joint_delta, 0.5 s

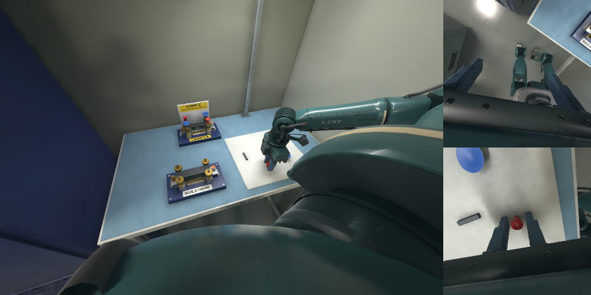R joints 51 95 -75 126 -102 69 -31, 289 -404 15, 0 -1 -100, -90 43 0, 28. L joints 148 56 -109 121 -48 99 -116, 300 217 337, 0 0 -100, 0 -100 0, 110. Torso joints 453. Base. Head -34 46. Camera 96 -46 478, 58 -40 -71, -57 -82 0

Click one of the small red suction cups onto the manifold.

R501501501501501501500472 E501500
